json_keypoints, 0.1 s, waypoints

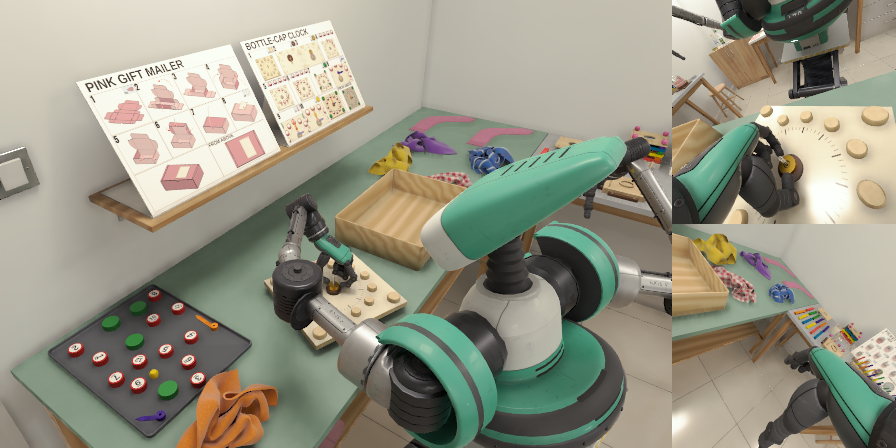R 223 -588 206, 1 2 -100, 65 -76 -1, 96, tips 15 -12 123, 21 106 124, 4 106 125, -13 107 122, -28 104 102. L 529 18 44, -11 18 -98, 82 57 1, 15, tips 18 -26 106, 18 -68 109, 6 -45 63, -10 -43 56, -22 -42 51. Base. Camera -158 595 824, 64 -54 -55, -64 -77 1
{"right": {"points": [222.1, -590.1, 326.3, 185.6, -543.8, 206.8, 261.0, -631.9, 205.9], "thumb": [15.0, -12.0, 123.1], "index": [21.1, 105.7, 124.2], "middle": [4.0, 106.3, 125.3], "ring": [-12.5, 106.7, 121.6], "little": [-28.1, 104.4, 102.2]}, "left": {"points": [542.3, -2.7, 160.9, 543.0, 28.4, 43.7, 514.1, 8.5, 43.5], "thumb": [18.0, -26.1, 106.4], "index": [17.6, -67.5, 108.7], "middle": [6.4, -44.8, 62.7], "ring": [-9.7, -42.8, 55.9], "little": [-21.8, -42.0, 51.0]}, "base": [0.0, 0.0, 0.000]}

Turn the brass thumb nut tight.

{"right": {"points": [222.0, -589.5, 326.8, 185.5, -543.2, 207.3, 261.0, -631.3, 206.4], "thumb": [14.9, -12.0, 123.1]}, "left": {"points": [552.1, 9.4, 160.4, 535.4, 36.7, 43.2, 521.9, 0.6, 43.0], "thumb": [17.0, -24.6, 105.8], "index": [17.6, -70.7, 107.7], "middle": [6.5, -43.8, 68.7], "ring": [-9.7, -41.8, 59.9], "little": [-20.8, -40.0, 54.0]}}
